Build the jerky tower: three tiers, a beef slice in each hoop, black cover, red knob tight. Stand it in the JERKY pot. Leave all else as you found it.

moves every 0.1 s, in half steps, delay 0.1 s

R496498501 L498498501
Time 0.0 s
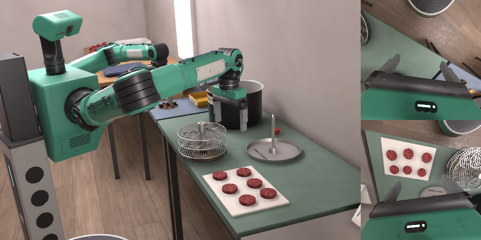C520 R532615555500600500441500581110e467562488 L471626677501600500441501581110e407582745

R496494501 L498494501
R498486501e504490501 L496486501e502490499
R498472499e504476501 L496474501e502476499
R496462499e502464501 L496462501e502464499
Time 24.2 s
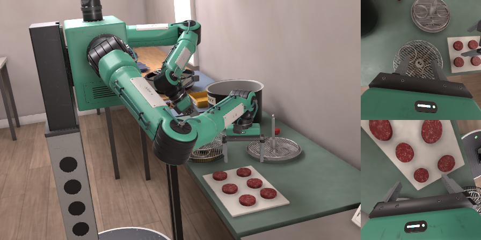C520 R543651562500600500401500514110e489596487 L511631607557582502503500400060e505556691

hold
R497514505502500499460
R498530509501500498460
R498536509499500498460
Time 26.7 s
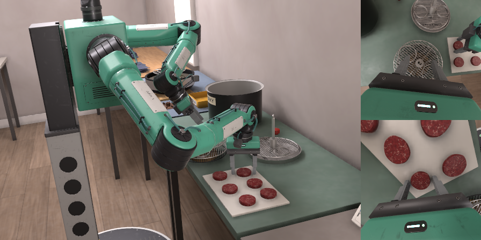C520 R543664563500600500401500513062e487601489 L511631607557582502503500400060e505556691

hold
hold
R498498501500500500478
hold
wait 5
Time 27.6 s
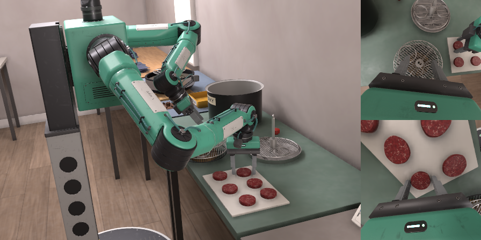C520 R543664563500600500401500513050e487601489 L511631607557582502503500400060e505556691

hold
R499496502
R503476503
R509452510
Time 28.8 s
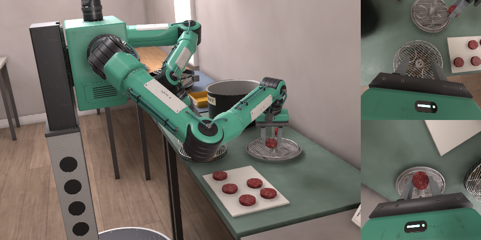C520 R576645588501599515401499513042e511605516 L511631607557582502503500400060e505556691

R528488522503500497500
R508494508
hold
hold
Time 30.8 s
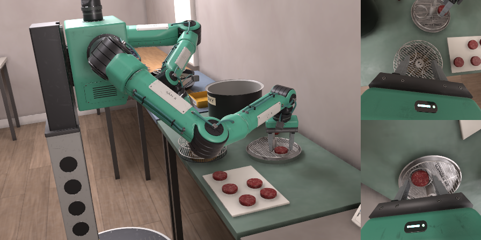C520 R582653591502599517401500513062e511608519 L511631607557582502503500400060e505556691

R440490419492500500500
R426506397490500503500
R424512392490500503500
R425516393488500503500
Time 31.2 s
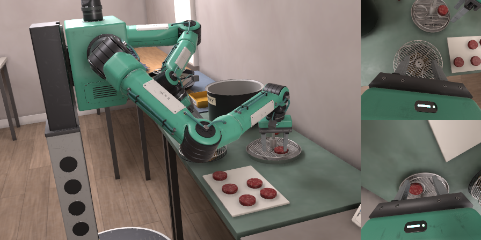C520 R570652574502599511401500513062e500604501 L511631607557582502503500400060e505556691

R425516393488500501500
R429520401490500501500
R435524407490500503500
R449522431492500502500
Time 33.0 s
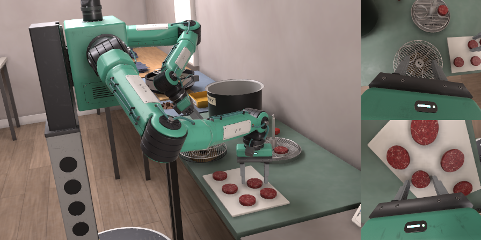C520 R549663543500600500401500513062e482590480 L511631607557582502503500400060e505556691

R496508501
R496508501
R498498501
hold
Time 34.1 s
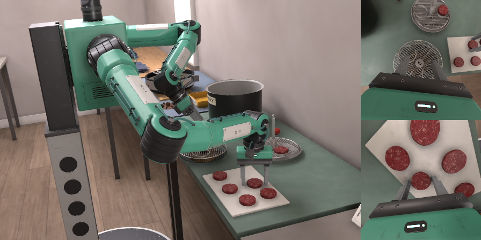C520 R549664543500600500401500513050e482591480 L511631607557582502503500400060e505556691

hold
hold
R497478505
R498452509
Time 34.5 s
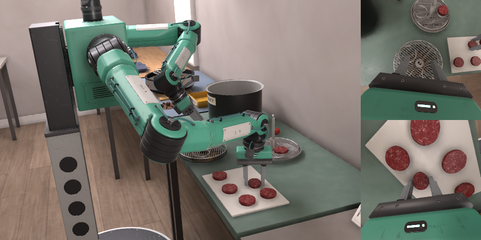C520 R549662543500600500401500513042e482590480 L511631607557582502503500400060e505556691

R497432538
R493424576
R492424605
R497430616
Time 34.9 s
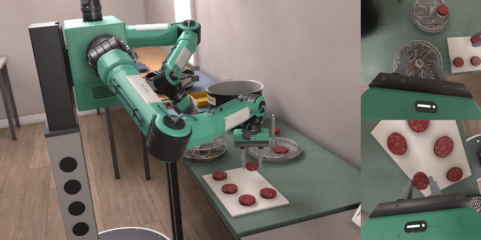C520 R548648556500600500401500513042e488593485 L511631607557582502503500400060e505556691

R507448624
R519466629
R530480633e588530607
R538492631e587508605
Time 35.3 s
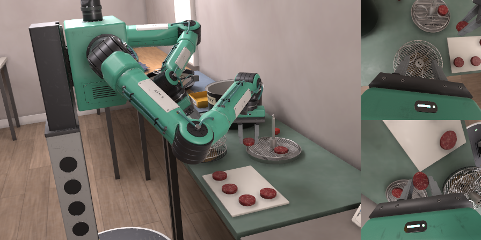C520 R552640583500600500401500513042e504603505 L511631607557582502503500400060e505556691

R542496630e583492604
R540498628e571498614
R548500622e559502617
R560508611
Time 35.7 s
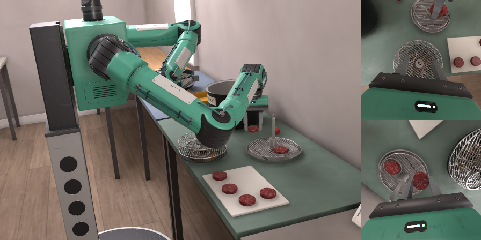C520 R561640610500600500401500513042e520603529 L511631607557582502503500400060e505556691

R564514570
R560518526
R541514500
R517506494
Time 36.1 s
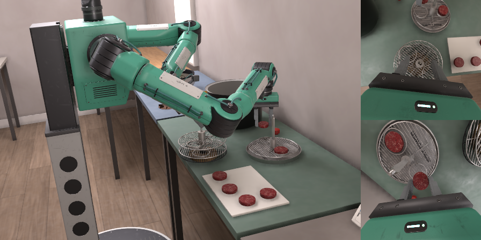C520 R574643619500600500401500513042e524602541 L511631607557582502503500400060e505556691

hold
hold
R498498501
hold
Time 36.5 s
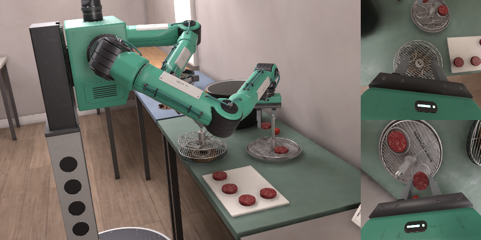C520 R574643619500600500401500513042e524602541 L511631608557582502503500400060e505556691

hold
hold
L498500499500520500490
L499504498500540500500
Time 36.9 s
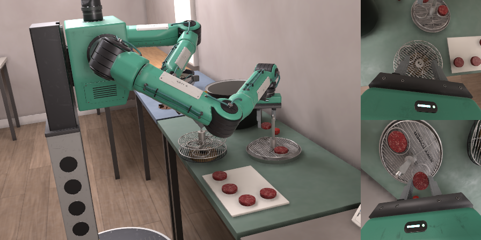C520 R574643618500600500401500513042e524602541 L511631607557582499498500400057e505555692

L499508498498556501500
L497510497498566501500
L497508497500570500500
R498500501 L497508497500570500500
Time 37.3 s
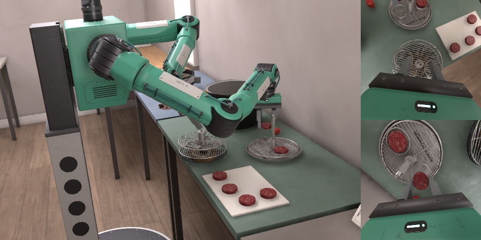C520 R574643619500600500401500513042e524602541 L512633606551582474455500411050e503550703

R498514501 L495510495498572501500
R498530501 L493512498498572501500
R498544501 L494518500498570501500
R498546501 L494524500498564501500
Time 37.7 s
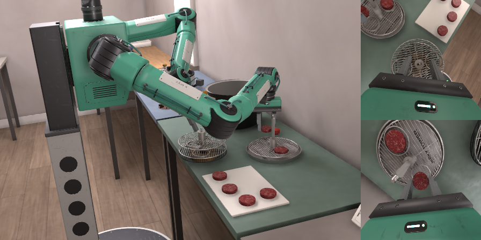C520 R574648619500600500401500513042e524603541 L511635606534582454420500440050e501544710

R498542501 L494532500498542501500
R498532501 L494536500500518500500
R498518501 L494526502
R496504501500500500516 L498508501500500500460
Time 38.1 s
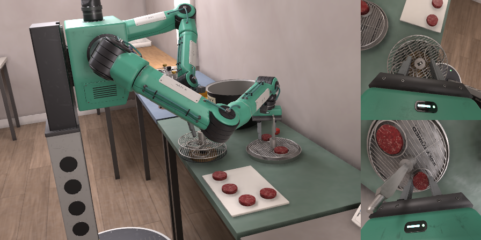C520 R574657618500600500401500513042e522606541 L510643605521582447407500463050e501541708

L498498501500500500460
L496498501500500500460
R498498501 L496498501500500500490
L496498501500500500490
L496498501500500500490
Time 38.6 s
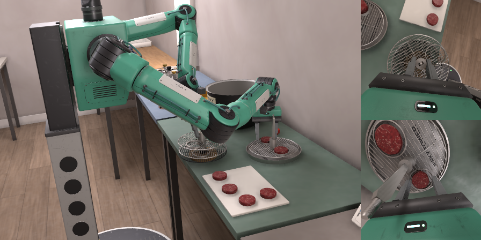C520 R574657618500600500401500513058e522606541 L510643605521582447407500463027e501541708

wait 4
R495470503500500500504
R489440507
R474412519499498498500
R450402523498494501500
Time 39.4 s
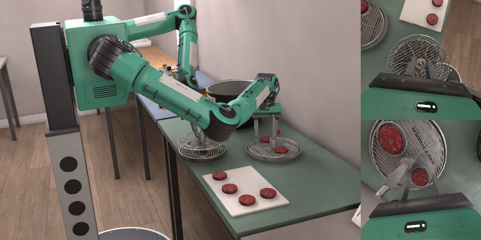C520 R573649619500600500401500513062e523604541 L510643605521582447407500463027e501541708

R426420492500492500500e509466463
R410450449500492500500e498450412
R403478414500492500500e478454384 L498498501
R405492403501492502500e460472384
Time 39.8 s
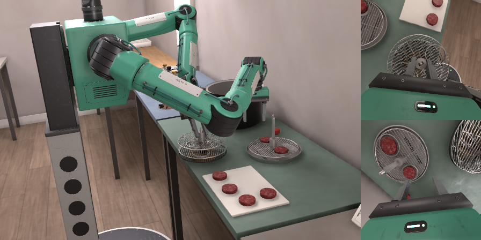C520 R557635614501600500400501508062e522595526 L510643605521582447407500463027e501541708

R405500399499492502500
R408502400499492502500
R412514399499492502500
R419528397501492502500
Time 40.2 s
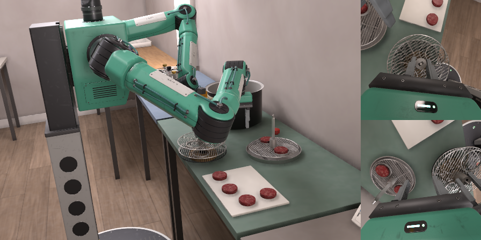C520 R539635593501600500400501502062e510591502 L510643605521582447407500463027e501541708

R434552397500492500500
R450570402498492501500 L498494501
R460582409498492501500 L499474502
R469578419500494500500 L499446502
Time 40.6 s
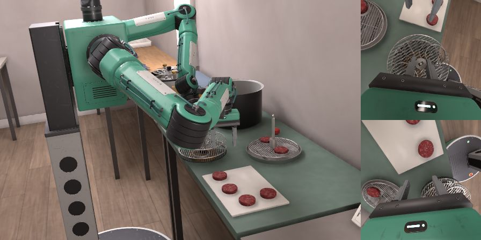C520 R526647572500600500400500496062e492584484 L510642605521582447407500463027e501539708

R475562436500496500500 L499412502
R483540457498496501500 L506392498500498500500e471382485
R489518480 L543402497500484500500e471396476
R495504495 L586426496498470499500e476420463
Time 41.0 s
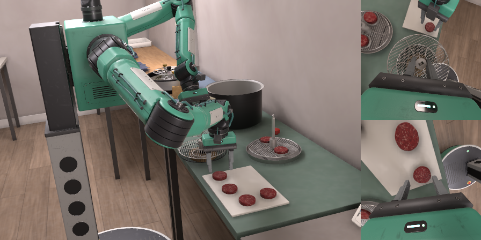C520 R522658561500600500400500493062e486580478 L511627605522582447407500462027e497522707

R498500501500500500500 L614444495499462498500e484442453
L623454495500460500500
L627464494500458500500
L627476494499456498500e520532472
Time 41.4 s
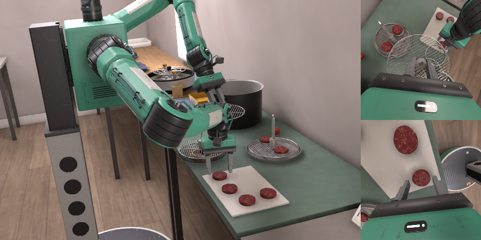C520 R522659560500600500400500492062e485580478 L536613604535582455422499437027e493508695

R499496502 L627498496499456498500e534572487
L626516500499458498500e539592484
L619526498499460498500e537598474
L606526495501464498500e532598465
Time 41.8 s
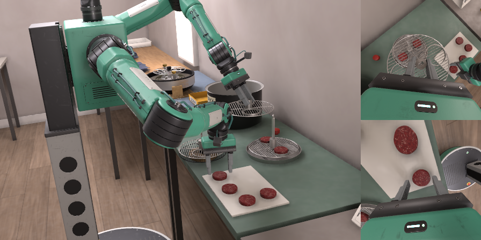C520 R522659560500600499400500492062e485580478 L560613603546582466442499419027e498519692

L580522498501472498500e524586471
L552514501499482498500e514566484
L524506504499490498500e508540492
hold
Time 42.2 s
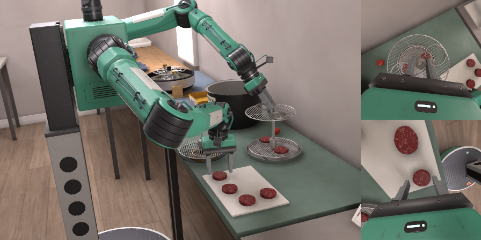C520 R522659560500600500400500492062e485580478 L579618602553582477461500408027e504537687

hold
L496498501
hold
hold
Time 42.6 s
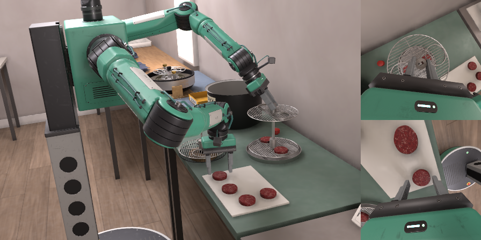C520 R522659560500600500400500492062e485580478 L580618602553582478461500408027e504537687

hold
L498498501
L501502502
L501506502
L499506502
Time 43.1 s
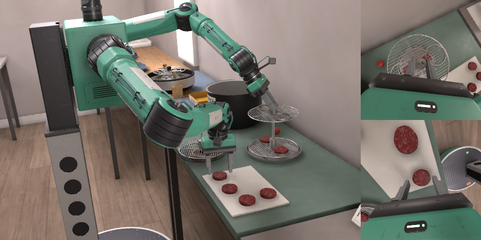C520 R522659560500600500400500492062e485580478 L580619602553582478461500408027e504538687

L499506502
L499506502
L496504501
hold
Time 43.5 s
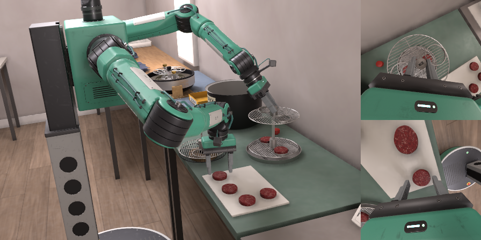C520 R522659560500600500400500492062e485580478 L580621602553582478461500408027e504539686

hold
hold
L497520503
L496544501e505546497
L496562501e506570500
